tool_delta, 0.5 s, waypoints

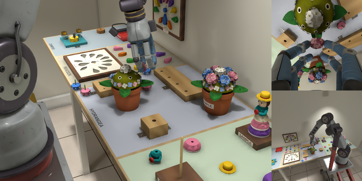R 21 430 946, 20 98 0, 15 -3 99, 29, tips 19 -21 146, 18 24 146, -18 17 145, -18 -17 145. Base. Camera 585, -2 48 87, 100 4 0

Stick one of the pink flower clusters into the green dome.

R517504516498500489485t500503499i500497499m500501500r500500500 B500500500
